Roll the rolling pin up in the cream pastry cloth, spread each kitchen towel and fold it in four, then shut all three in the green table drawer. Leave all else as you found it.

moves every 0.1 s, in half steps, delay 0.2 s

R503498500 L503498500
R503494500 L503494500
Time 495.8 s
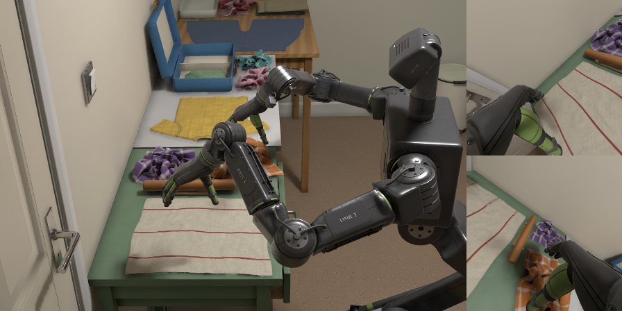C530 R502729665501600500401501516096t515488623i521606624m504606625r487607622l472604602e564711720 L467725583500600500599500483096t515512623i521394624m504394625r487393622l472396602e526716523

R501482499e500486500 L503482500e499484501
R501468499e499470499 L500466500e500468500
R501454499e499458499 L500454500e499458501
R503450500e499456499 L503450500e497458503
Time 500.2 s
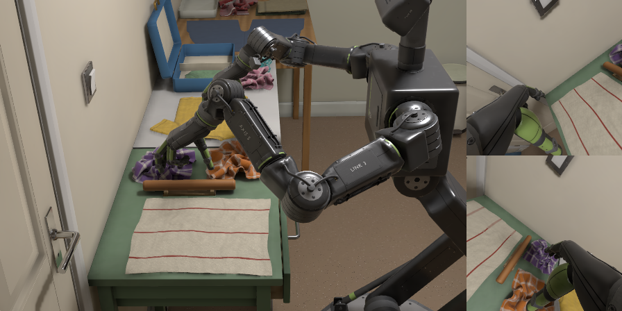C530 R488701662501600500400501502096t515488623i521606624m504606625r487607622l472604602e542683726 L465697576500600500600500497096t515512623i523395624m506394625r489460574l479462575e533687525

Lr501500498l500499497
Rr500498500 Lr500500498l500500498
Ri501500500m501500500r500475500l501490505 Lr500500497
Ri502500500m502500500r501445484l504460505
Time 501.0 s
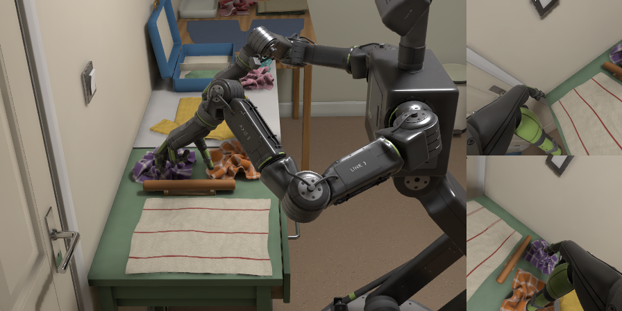C530 R488701662501600500400501502096t515488623i523605624m506606625r489543591l477548596e542683726 L465697576500600500600500497096t515512623i523394624m506394625r490460567l478461560e533687525

Rr501500498l500501492
Rr501500498l500501497
R503500497r500500498l500500498
R504502493496498499500r500501497
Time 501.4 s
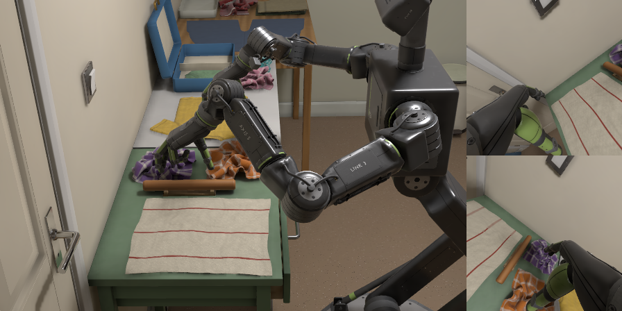C530 R488701662501600500400501502096t515488623i523606624m506606625r490540570l479539561e542683726 L465697576500600500600500497096t515512623i523394624m506394625r490460567l478461560e533687525

R504504487493496496500
R505508483490494493500e501502501
R509510476484492490500e503500503
R511510469480492489500e503504503
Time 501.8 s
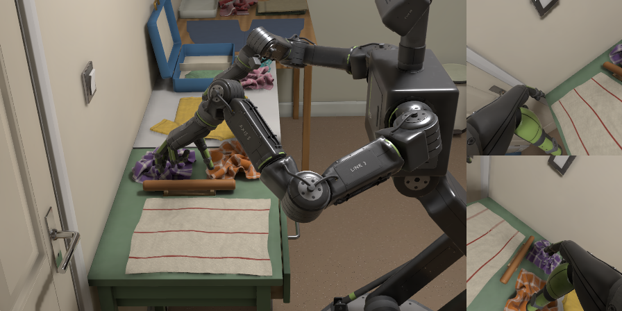C530 R489702660503600497400503500096t515488623i523606624m506606625r490540567l478539560e542684726 L465697576500600500600500497096t515512623i523394624m506394625r490460567l478461560e533687525

R513512463476492488500e503504503
R516510457470492485500e504504504
R517506453466492484500e506506506
R519502449461492483500e506506506
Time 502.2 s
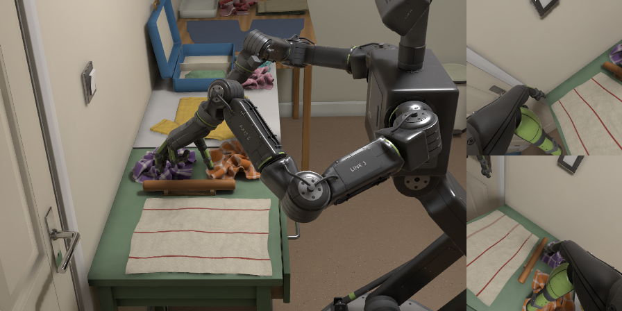C530 R491705652513597481401512493096t515488623i523606624m506606625r490541566l478539560e543684726 L465697576500600500600500497096t515512623i523394624m506394625r490460567l478461560e533687525

R520496447457494478500e507508507
R518488446451496476500e507508507
R516478446447500474500e509508508
R512468450441506472500e510508510
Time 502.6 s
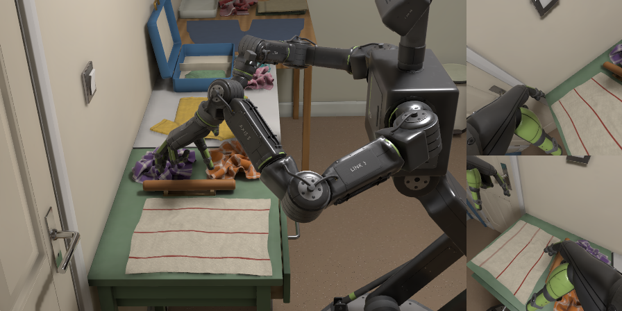C530 R496705640529584454404523483096t515488623i523606624m506606625r490541566l478539560e544685728 L465697576500600500600500497096t515512623i523394624m506394625r490460567l478461560e533687525

R505454455438510469500e510508510
R493446463436514466500e509512505
R480436475433520463500e510512507
R466432490431528459500e512512508
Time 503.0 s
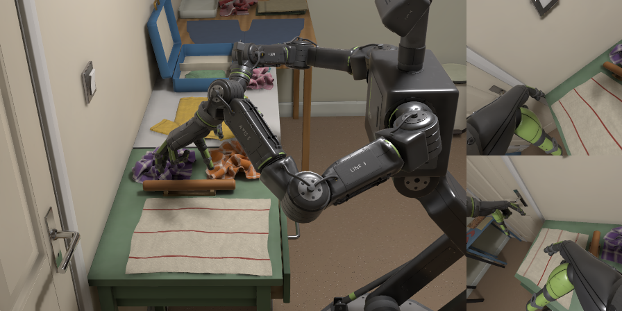C530 R498696628540548422410535474096t515488623i523606624m506606625r490541566l478539560e546686729 L465697576500600500600500497096t515512623i523394624m506394625r490460567l478461560e533688525

R456430505431532454500e512512508
R448430522429534447500e513508510
R444436538429536438500e516506512
R443444551429534430500e519506515
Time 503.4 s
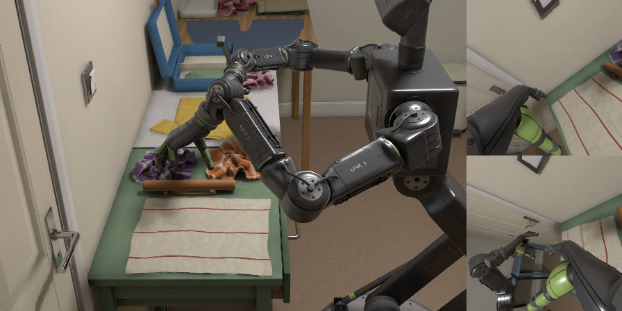C530 R488679626527490404418550471096t515488623i523606624m506606625r490541566l478539560e549689731 L465697576500600500600500497096t515512623i523394624m506394625r490460567l478461560e533687525

R448458558427530423500e519504515
R455470562426526416500e520502516
R465480560423520410500e520498516
R470492557420516407500
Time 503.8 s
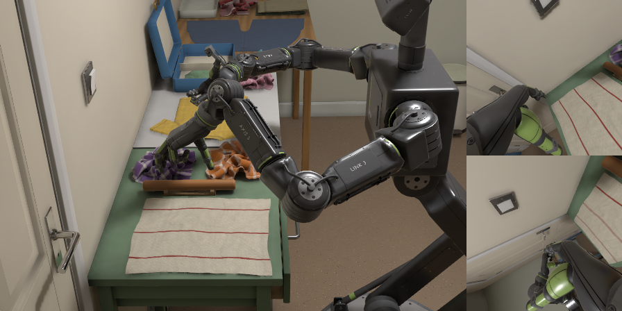C530 R474666638483439423444571456096t515488623i523606624m506606625r490541566l478539560e553689735 L465697576500600500600500497096t515512623i523394624m506394625r490460567l478461560e533687525

R473504554420516407500
R472516550423516410500
R469526547427520417500
R464536546434528421500e491508492
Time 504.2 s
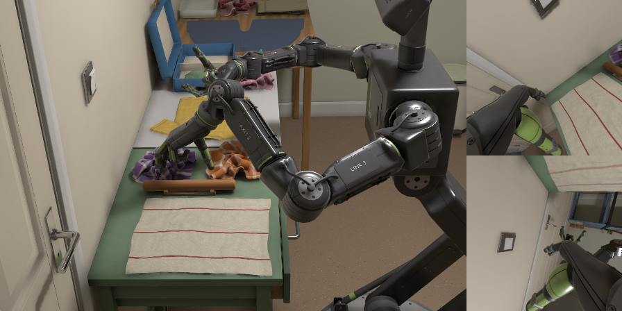C530 R465666652428438469484559421096t515488623i523606624m506606625r490541566l478539560e557688738 L465697576500600500600500497096t515512623i523394624m506394625r490460567l478461560e533687525

R460548545443532424500e484508488
R459560543454536426500e474508478
R466566539467536430500e470508474 L501498499
R477572527478530430500e464508468
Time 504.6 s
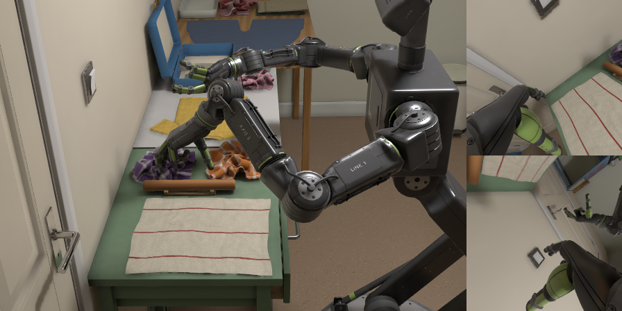C530 R455678664401486508489524403096t515488623i523606624m506606625r490541566l478539560e556689738 L465697576500600500600500497096t515512623i523394624m506394625r490460567l478461560e533688525

R488574516484524430500e461510463
R499572504488518431500e458510457
R508570494488510431500e456508453
R512562484488504434500e456508447 L503498500
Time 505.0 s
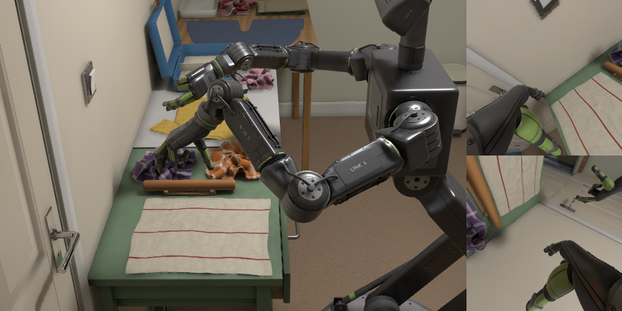C530 R450696670412540527478517404096t515488623i523606624m506606625r490541566l478539560e549691731 L465697576500600500600500497096t515512623i523394624m506394625r490460567l478461560e533687525

R509548476487500441500e458508443
R505540474488498452500e462504447
R502532474488498461500e469506451
R501526476486498468500e473508453
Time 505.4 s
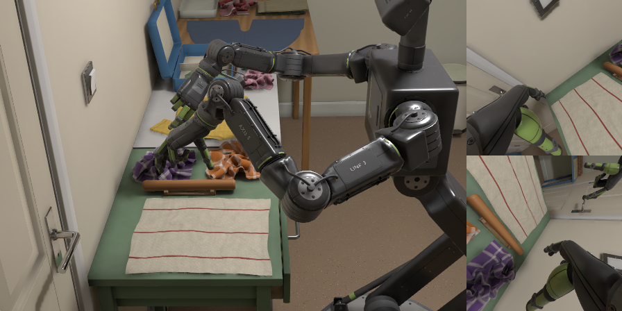C530 R453710666441577523485518403096t515488623i523606624m506606625r490541566l478539560e540692721 L465697576500600500600500497096t515512623i523394624m506394625r490460567l478461560e533687525

R502524474488496472500e476504455
R504522476489496473500e479500458
R505520474490496476500e482500461
R508518474490496479500e485502464
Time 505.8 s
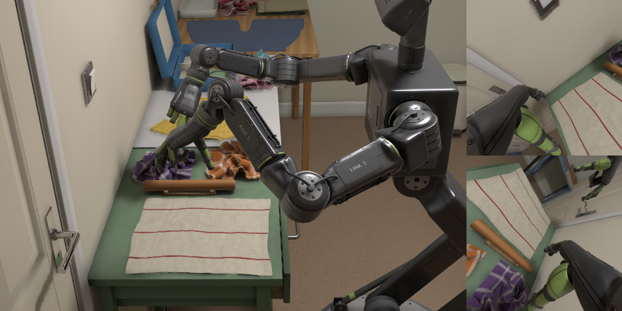C530 R453717661461591515491512401096t515488623i523606624m506606625r490541566l478539560e534694711 L465697576500600500600500497096t515512623i523394624m506394625r490460567l478461560e533687525

R509516476490496482500e486502468
R509514479491496483500e489502471
R509510481493496485500
R510506484494496489500
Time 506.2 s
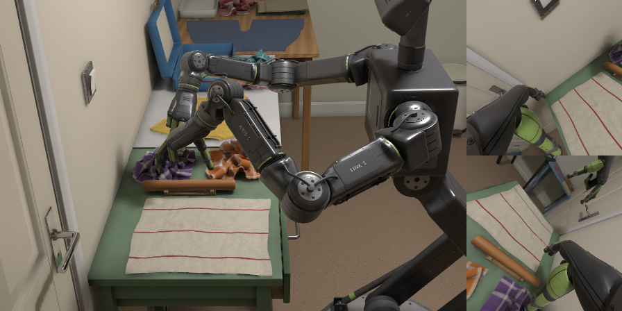C530 R455722655476597506495505400096t515488623i523606624m506606625r490541566l478539560e531694703 L465697576500600500600500497096t515512623i523394624m506394625r490460567l478461560e533687525

R508506486494498492500
R507504490496498493500
R506502494497498494500
R506500497
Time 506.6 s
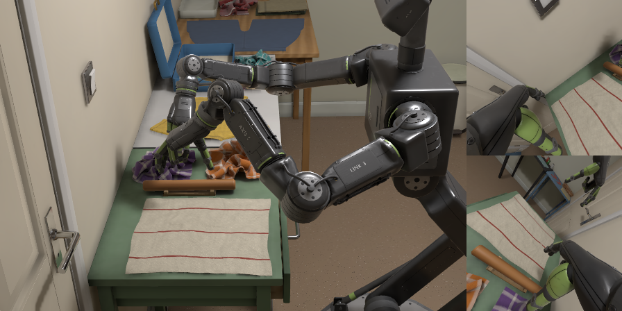C530 R457724651484599501498501400096t515488623i523606624m506606625r490541566l478539560e530694699 L465697576500600500600500497096t515512623i523394624m506394625r490460567l478461560e533687525

hold
hold
hold
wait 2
R504496501
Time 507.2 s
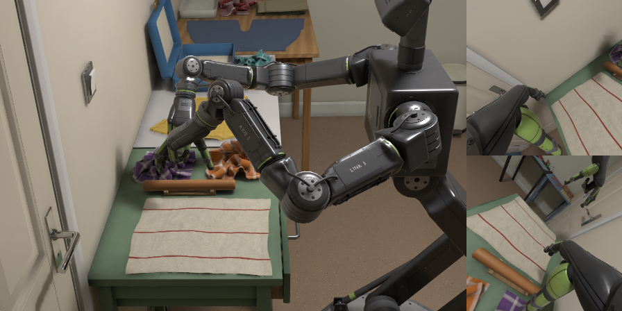C530 R457724650486599500499500400096t515488623i523606624m506606625r490541566l478539560e529694698 L465697576500600500600500497096t515512623i523394624m506394625r490460567l478461560e533687525

hold
R504496501
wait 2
R501510501t500508501i500489501m500492500 L513506493t500492501i500511501m500508500
R501528501t500512501i500485501m500488500 L524516484t500488501i500515501m500512500
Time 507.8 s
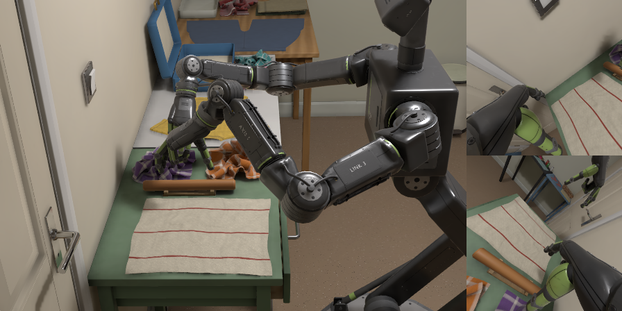C530 R458724650486599500499500400096t515488623i523606624m506606625r490541566l478539560e529694698 L465697576500600500600500497096t515512623i523394624m506394625r490460567l478461560e533687525

R503552500t500514501i500487500m500488500 L540530469500502500500t500486501i500513500m500512500
R503570500t500512500i501496500m500488500 L554542458t500488500i501511500m500512500
R503580500t500505500i501495500m500495500 L565552449500502500500t500488500i501512500m500512500
R503578500t500504500i500496500m500495500 L569556447500504500500t500488500i500512500m500512500
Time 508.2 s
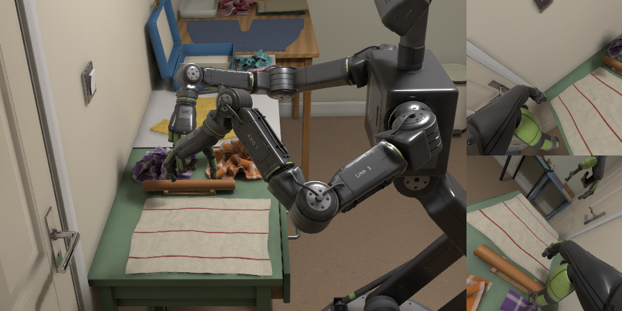C530 R458732651486599500499500400075t515502624i523590625m506593625r490541566l478539560e530697698 L471702571500600500600500496075t515498624i523410625m506407625r490460567l478461560e537691520

R503560500t500510500i499495500m500496500r500500499l500500499 L569556447t500488500i500505500m500512500
R503536500t500502500i500499500m500498500l501500500 L569554447499504499500t500496500i500505500m500505500
R501514501500502500500 L569554447t500498500m501505500
R501502501t500496500 L569554447500502500500t500501500i500501500m501500500
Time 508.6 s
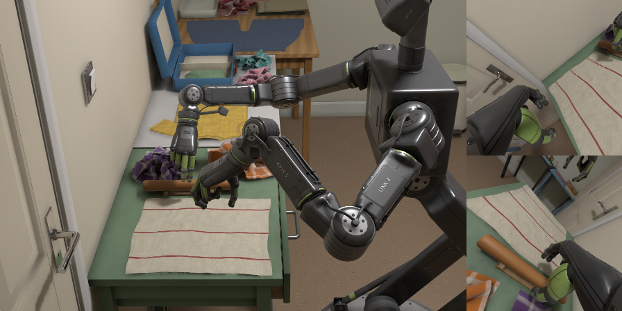C530 R458748650486599500499500400060t515511625i523585625m506586625r490541566l478539559e532704696 L486715559499600500600501494046t515484624i524422625m506422625r490460567l478461560e553697505

Ri500501500 L565552449500502500500t500490499i499504500m500506499r500499498l500500499
L560548455501504499500t500497500i500501500m500501500r500500499l501500500
L544534468t501488498i499507499m500507499r500500499l501500499
L529520481t500502500i500499500m500499500r500500501l500500501
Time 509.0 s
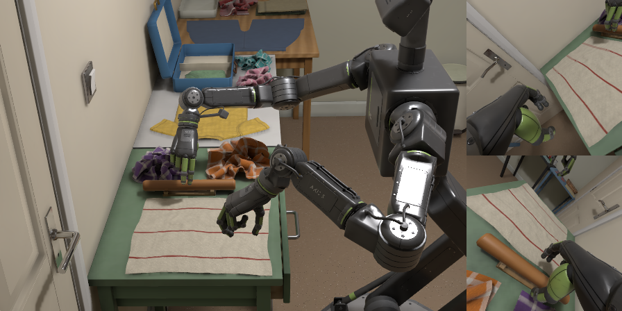C530 R458749650486599500498500400064t515508624i524586625m506586625r490540566l479539560e532705696 L500727548500600500600500492038t515479624i523427625m506427625r490460566l478461559e575693492

L514510491
hold
hold
hold
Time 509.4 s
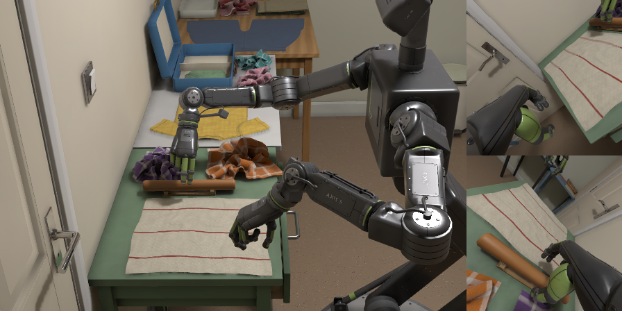C530 R458749650486599500498500400064t515507624i524586625m506587625r490540566l479539560e532705696 L505731544500600501600500491038t515479624i523427625m506426625r490460566l479461560e585685488

Ll500500499
hold
L503496503
L503494503
hold
L503496503
hold
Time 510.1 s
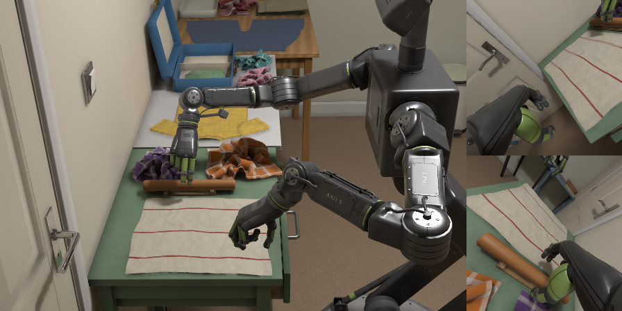C530 R458749650486599500498500400064t515507624i524586625m506587625r490540566l479539560e532705696 L505731544500600501600500491039t515480624i523426625m506426625r490460566l478461559e585685488

hold
R503506503t500505500i500495500m501495500
R504516504
R506526506i500495500m500495500
R506530506t500505500
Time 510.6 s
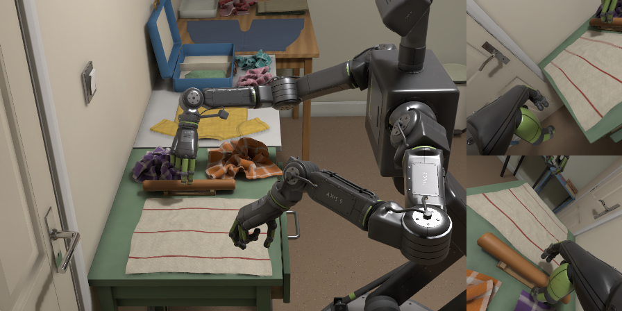C530 R458750651486599501498500400059t515510625i524583625m506584625r490540566l479539560e532705696 L505731544500600501600500491039t515480624i523426625m506426625r490460566l478461559e585685488

R504528504t501517498i499492499m500492498r500500498l500500498
R503520503t500505500i500496500m500496500r499500500l500500499
R503510503t500495500i500502500m500502500r500500501l500500501
Rl500500501
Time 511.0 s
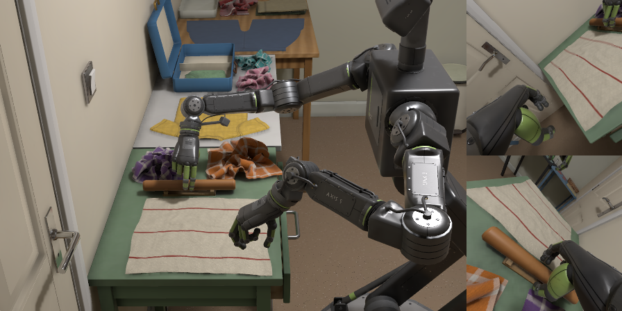C530 R458756651486599500498500400040t516522624i523576625m506577624r490540565l479539559e533708695 L505731544500600501600500491039t515480624i523426625m506426625r490460566l478461559e585685488

hold
hold
Rt500506500i500495500m500495500
Rm500495500
Ri500495500m500496500
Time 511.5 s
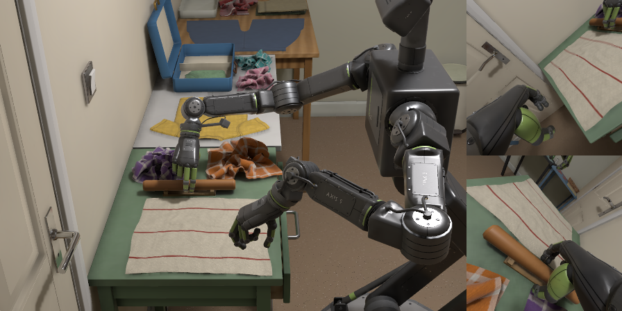C530 R458757651486599500498500400052t515513624i523580625m506580625r490540566l479539559e534708695 L505731544500600501600500491039t515480624i523426625m506426625r490460566l478461559e585685488

Rt500504500i500495500m500496500
Rt500504500i500496500m500496500
Ri500499500m500496500
Rt500504500i500501500m500496500
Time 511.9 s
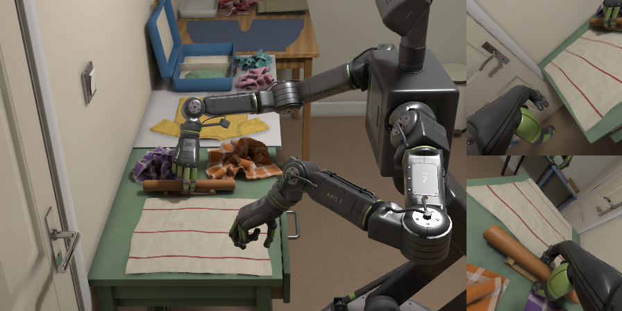C530 R458757651486599500498500400040t515520624i523574625m506575625r490540566l479539559e534708695 L505731544500600501600500491039t515480624i523426625m506426625r490460566l478461559e585685488

Rt500504500m500496500
Rt500504500i500501500m500501500
Rt499504500
Rt500505499i500497500m500496499r500500499
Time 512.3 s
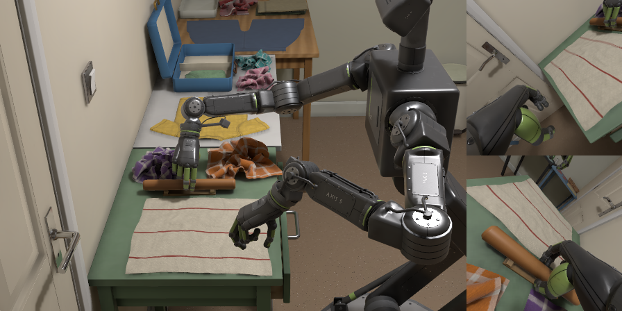C530 R458757651486599500498500400033t516524624i524573625m506570625r490540566l479539559e534708695 L505731544500600501600500491039t515480624i523426625m506426625r490460566l478461559e585685488

Rt501513497i499493499m500492498r500500497l500500498
Rt502518494i499490498m500489497l501500497
Ri499492498r500500497
Rt501519494i499491498m499489497r500500497l501501497
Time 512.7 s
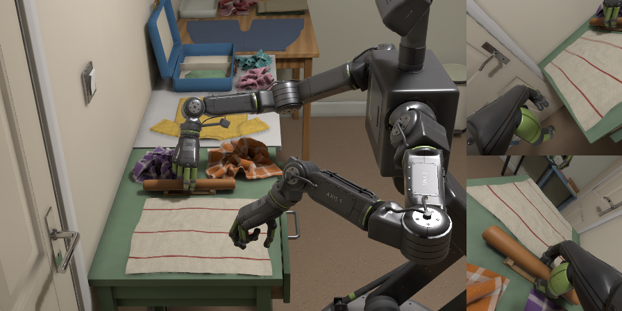C530 R458757651486599500498500400028t515527624i523571625m506570625r490540564l479539558e534708695 L505731544500600501600500491039t515480624i523426625m506426625r490460566l478461559e585685488

hold
Rt501518495r500500497l500500498
R501496501l500500498
R501490501r499500497l500500498
R501482501
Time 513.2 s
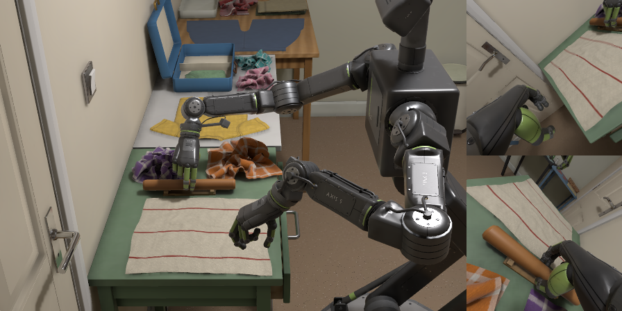C530 R458757651486599500498500400028t515528624i523570625m506570625r491540560l479539554e534708695 L505731544500600501600500491039t515480624i523426625m506426625r490460566l478461559e585685488

R503470503i500492498r500501498l500501498
R503460503
R501452501
R501454501r499501499l500501499
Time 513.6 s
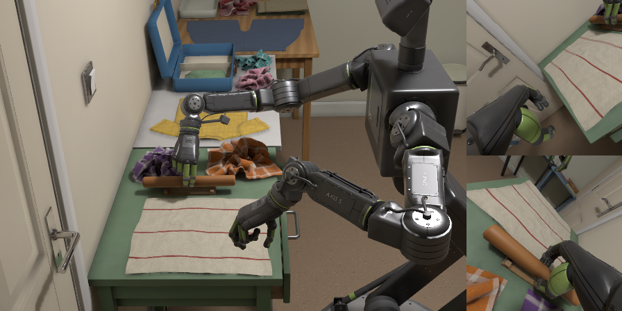C530 R458753651486599500498500400028t515527624i523570625m506570625r490541557l479540552e533708696 L505731544500600501600500491039t515480624i523426625m506426625r490460566l478461559e585685488

R503464503
R503476503
R501486501r500502499
hold
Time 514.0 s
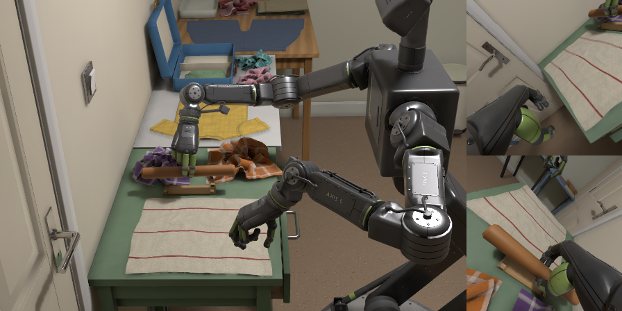C530 R458745652486599501498500400027t515527624i524570625m506570625r490542556l478541551e533705697 L505731544500600501600500491039t515480624i523426625m506426625r490460566l478461559e585685488

hold
R506496494500504500500
R510494487500512500500
R515492478500522500500
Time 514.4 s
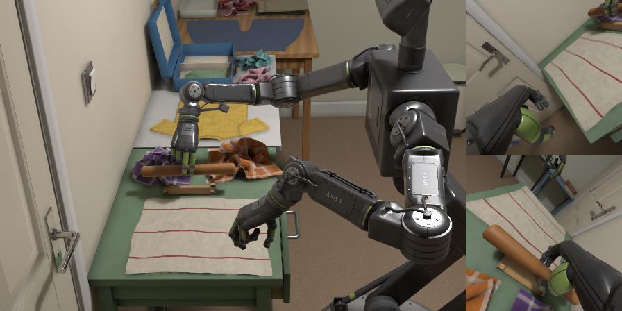C530 R458744651486599501498500400028t515527624i524570625m506570625r490543556l478541551e532704698 L505731544500600501600500491039t515480624i523426625m506426625r490460566l478461559e585685488

R520488470500530500500e516518521
R525486463500536500500e516516521
R524486460499538501500
R524486460499538501500
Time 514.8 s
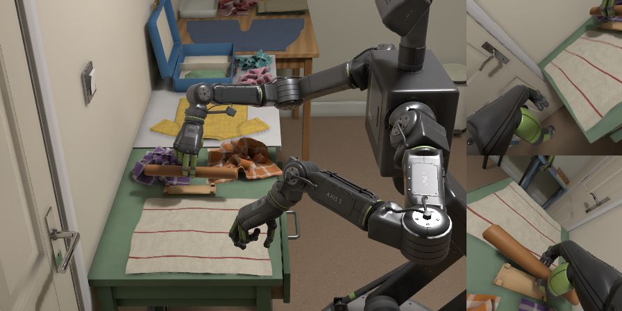C530 R462743646487599504480501402027t515527624i524570625m506570625r490543556l478541551e535708701 L505731544500600501600500491039t515480624i523426625m506426625r490460566l478461559e585685488

R524486460499538499500
R524486460499538499500
R524486460500538500500
R526488458500538500500
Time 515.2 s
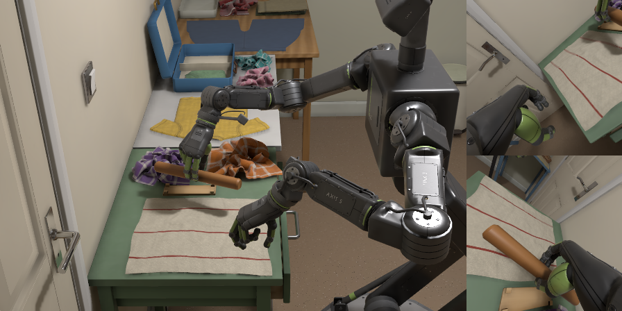C530 R467741636488599507453500412027t515527624i524570625m506570625r490543556l478541551e538711702 L505731544500600501600500491039t515480624i523426625m506426625r490460566l478461559e585685488

R526488458499538499500
R526490458499538499500
R524494457500538500500
R527504454500538500500
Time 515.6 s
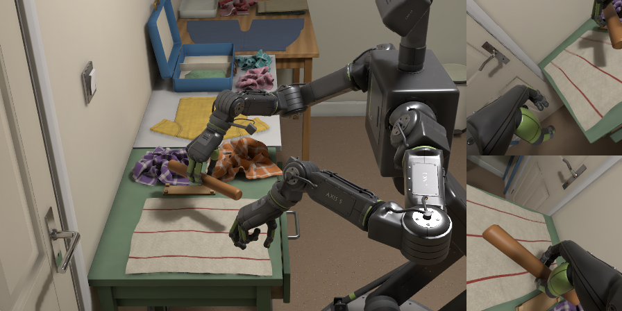C530 R472738627491599509430500429027t515527624i524570625m506570625r490543556l478541551e537713698 L505731544500600501600500491039t515480624i523426625m506426625r490460566l478461559e585685488

R529512453500538500500
R530516451500538500500
R530518451500538500500
R530518451500536500500
